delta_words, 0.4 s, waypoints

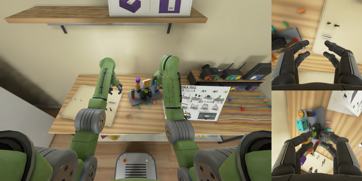R 155 525 462, -3 95 31, 21 31 -93, 21, tips 18 -19 146, 18 19 147, -18 19 147, -18 -19 146. L -159 589 448, 1 100 0, -100 1 -6, 42, tips 18 29 147, 18 -29 147, -18 -28 147, -18 28 147. Base. Head 0 52. Camera 1620, 0 79 61, 100 0 0

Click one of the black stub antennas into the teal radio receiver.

R left 1 open 1t500500500i500499500m500500500r500500500 L left 112 down 98 near 48 ccw 27 open 1t500500500i500500500m500500500r500499499 B500500500
